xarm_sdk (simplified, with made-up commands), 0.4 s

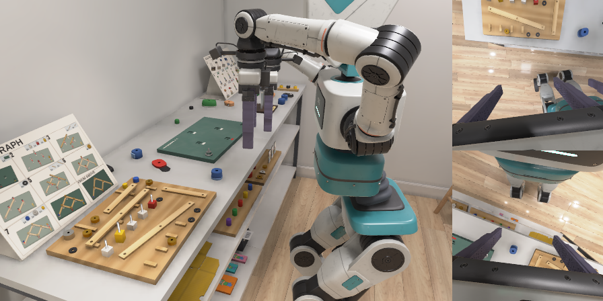R 305 -2 1041, 0 0 -100, 0 100 0, 128. L 349 269 1107, 0 0 -100, 0 -100 0, 128. Base. Camera 301 1082 1442, 12 -90 -43, -99 -13 -2
right.set_servo_cartesian([305.2, -1.7, 1041.4, -180.0, -0.1, -180.0])
right.set_gripper_position(850)
left.set_servo_cartesian([348.6, 269.3, 1106.9, 179.9, -0.1, -0.1])
left.set_gripper_position(850)
base.move(0.0, 0.0, 0.0)

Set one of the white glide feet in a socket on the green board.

right.set_servo_cartesian([305.0, -1.5, 1041.5, -180.0, -0.1, -180.0])
left.set_servo_cartesian([348.5, 269.4, 1106.9, 179.9, -0.1, -0.1])
base.move(0.0, 0.0, 13.2)
